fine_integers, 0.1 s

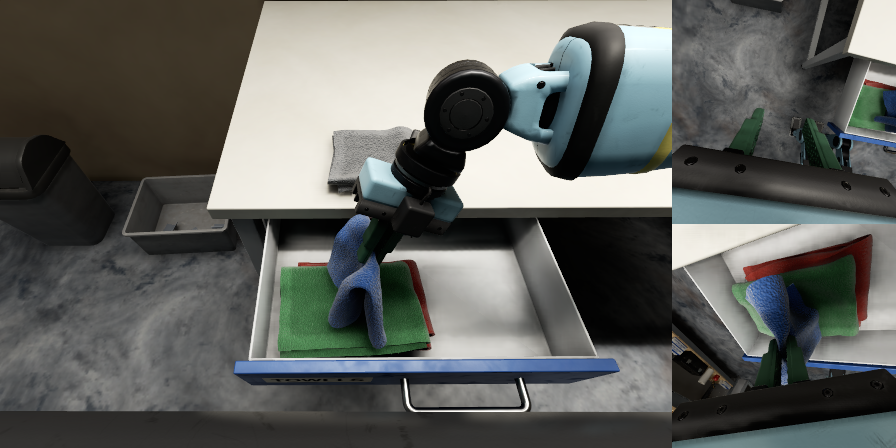R 417 -46 833, -26 35 -90, -4 -94 -35, 9. L 372 339 989, 17 0 -99, -1 -100 0, 49. Base. Head 0 56. Camera 214 0 1202, 56 0 -83, 0 -100 0
41665,-4602,83251,-27593,-41,3776,864,37171,33939,98911,31299,-128,2700,4950,0,0,0,12,9760

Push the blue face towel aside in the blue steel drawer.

41534,-6142,82444,-27287,-52,3359,520,37163,33946,98915,31302,-127,2702,4950,1,-5,0,26,9768
